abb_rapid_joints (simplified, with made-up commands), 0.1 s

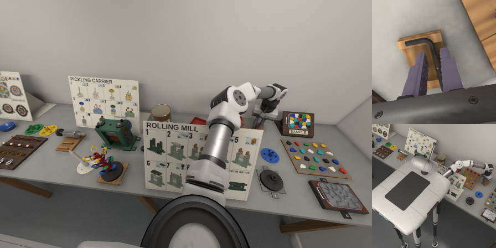R joints 7 105 122 53 57 75 146, 825 -335 919, -1 -1 -100, 31 95 -1, 18. Torso joints 665. Base. Head 9 46. Camera 250 12 1458, 69 10 -72, 15 -99 0
MoveAbsJ [7.3,104.8,122.2,53.4,57.3,74.7,146.3], v10, fine, tool0;
g_MoveTo 17.7;
Set_torso [664.9];
Set_base [0.0,0.0,0.0];
Set_head [8.6,45.7];

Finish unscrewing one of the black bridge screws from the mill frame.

MoveAbsJ [6.8,107.1,119.8,52.9,57.2,78.3,146.5], v300, fine, tool0;
Set_base [-0.1,0.0,0.0];
Set_head [8.4,45.7];
